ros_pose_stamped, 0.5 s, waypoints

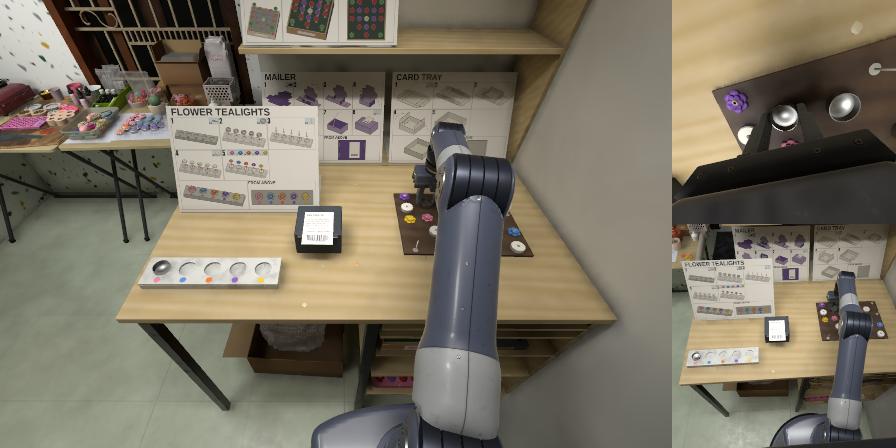R 692 -202 29, 10 -1 -99, -10 -99 0, 39. Base. Head -6 45. Camera 23 144 632, 70 -7 -71, -10 -99 0
pose: {position: {x: 0.6917, y: -0.2017, z: 0.0290}, orientation: {x: 0.997, y: -0.051, z: 0.052, w: 0.005}}
gripper: {position: 0.0385}
base: {forward: 0.0000, left: 0.0000, turn_left: 0.000}
head: {pan: -0.104, tilt: 0.787}

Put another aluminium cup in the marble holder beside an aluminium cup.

pose: {position: {x: 0.6865, y: -0.1839, z: 0.1135}, orientation: {x: 0.997, y: -0.051, z: 0.052, w: 0.005}}
gripper: {position: 0.0360}
base: {forward: 0.0000, left: -0.0001, turn_left: 0.000}
